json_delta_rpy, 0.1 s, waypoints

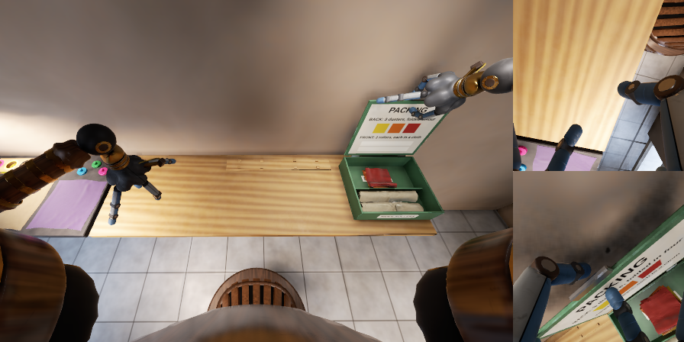R 759 -619 382, 66 0 -76, -76 0 -66, 37, tips 0 -28 179, 146 0 157, 0 28 179, -146 0 157. L 461 413 208, 0 0 -100, -50 -86 0, 79, tips 0 50 179, 146 0 157, 0 -49 179, -146 0 157. Base. Head 0 56. Camera 106 -1 872, 56 0 -83, 0 -100 0

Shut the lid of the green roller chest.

{"right": {"position": {"x": -0.3, "y": 0.0, "z": 0.8}, "thumb": {"thumb_x": 0.0, "thumb_y": 1.0, "thumb_z": 0.0}, "index": {"index_x": 0.4, "index_y": 0.0, "index_z": -0.2}, "middle": {"middle_x": 0.0, "middle_y": -1.0, "middle_z": 0.0}, "ring": {"ring_x": -0.3, "ring_y": 0.0, "ring_z": -0.3}}, "left": {"position": {"x": -0.1, "y": 0.1, "z": 0.0}, "rotation": {"roll": -0.1, "pitch": 0.0, "yaw": 0.0}, "grip": 0.40, "thumb": {"thumb_x": 0.0, "thumb_y": 0.1, "thumb_z": 0.0}, "index": {"index_x": 0.3, "index_y": 0.0, "index_z": -0.3}, "middle": {"middle_x": 0.0, "middle_y": -0.1, "middle_z": -0.1}, "ring": {"ring_x": 0.6, "ring_y": 0.0, "ring_z": -0.2}}, "base": {"forward": 0.0, "left": 0.2, "turn_left": 0.0}, "head": {"pan": 0.4, "tilt": -0.1}}
